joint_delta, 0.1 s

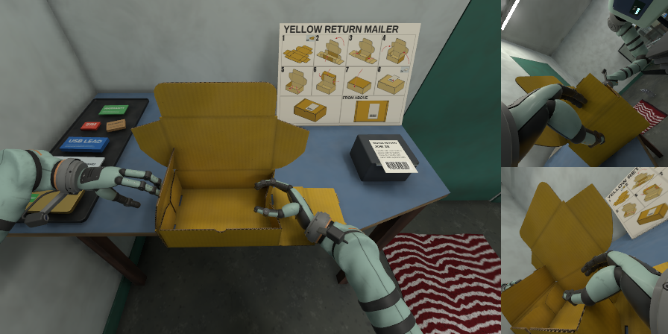R joints 14 15 -16 113 87 -35 36, 473 -18 875, 2 100 -1, 99 -2 12, 46, tips 22 13 105, 18 71 105, 7 72 105. L joints 28 54 -4 100 151 -87 -42, 460 213 901, 4 -63 -78, -4 78 -63, 61, tips 13 -4 105, 18 -76 106, 4 -78 105. Torso joints 172. Base. Head 0 35. Camera 191 2 1286, 67 0 -74, 0 -100 0

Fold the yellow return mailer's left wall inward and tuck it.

R494496499486536507460504t491495500i500499500m497499500 L523462468504453529502493t500496500i500502500m500505500 T499 B500500500
